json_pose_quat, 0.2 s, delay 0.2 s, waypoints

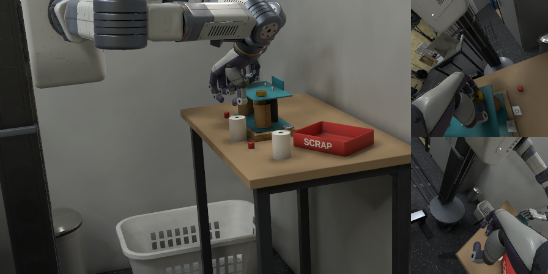R 372 -359 178, 0 0 -100, -40 92 0, 21, tips 16 21 107, 17 72 107, 6 44 74, -10 40 66, -21 39 59. L 546 101 114, 0 1 -100, 95 32 1, 12, tips 17 -27 106, 18 -65 107, 6 -43 70, -10 -40 62, -21 -40 56. Base. Camera -4 -1795 540, 21 94 -28, 97 -24 -8
{"right": {"position": [0.372, -0.359, 0.178], "rotation": [0.000, 0.202, -0.979, 0.000], "gripper": 0.021, "thumb": [0.016, 0.021, 0.107], "index": [0.017, 0.072, 0.107], "middle": [0.006, 0.044, 0.074], "ring": [-0.010, 0.040, 0.066], "little": [-0.021, 0.039, 0.059]}, "left": {"position": [0.546, 0.101, 0.114], "rotation": [0.002, -0.583, -0.812, -0.005], "gripper": 0.012, "thumb": [0.017, -0.027, 0.106], "index": [0.018, -0.065, 0.107], "middle": [0.006, -0.043, 0.070], "ring": [-0.010, -0.040, 0.062], "little": [-0.021, -0.040, 0.056]}, "base": [0.000, 0.000, 0.000]}

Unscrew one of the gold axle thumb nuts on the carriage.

{"right": {"rotation": [0.002, 0.203, -0.979, -0.001], "gripper": 0.022, "index": [0.016, 0.072, 0.107]}, "left": {"position": [0.548, 0.103, 0.114], "rotation": [-0.002, -0.168, -0.986, -0.002], "gripper": 0.000, "thumb": [0.018, -0.036, 0.103], "index": [0.019, -0.055, 0.103], "middle": [0.007, -0.043, 0.066], "ring": [-0.010, -0.040, 0.058], "little": [-0.020, -0.040, 0.055]}, "base": [0.000, 0.000, 0.001]}
